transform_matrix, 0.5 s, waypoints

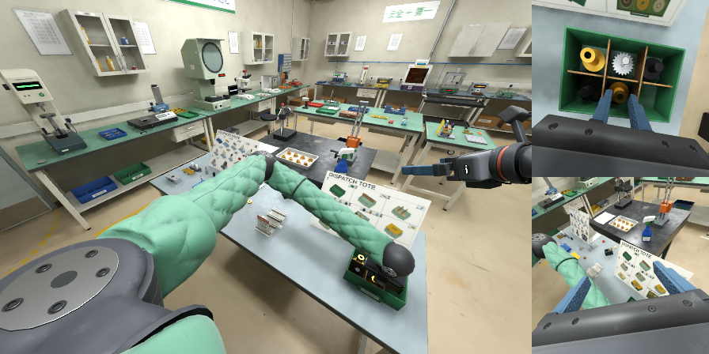R 673 -63 525, 56 63 -54, 76 -65 4, 110. L 636 -98 74, 29 -4 -96, -9 -100 1, 29. Base. Camera 138 48 758, 67 47 -57, 57 -82 -1
right matrix: 0.326 0.762 0.560 0.673 0.432 -0.647 0.629 -0.063 0.841 0.037 -0.540 0.525; gripper: 0.110
left matrix: 0.952 -0.088 0.293 0.636 -0.081 -0.996 -0.036 -0.098 0.295 0.010 -0.956 0.074; gripper: 0.029
base: 0.000 0.000 0.000

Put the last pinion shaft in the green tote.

right matrix: 0.325 0.762 0.560 0.673 0.433 -0.647 0.628 -0.062 0.841 0.039 -0.540 0.526
left matrix: 0.952 -0.061 0.301 0.650 -0.057 -0.998 -0.022 -0.007 0.302 0.004 -0.953 0.109; gripper: 0.038
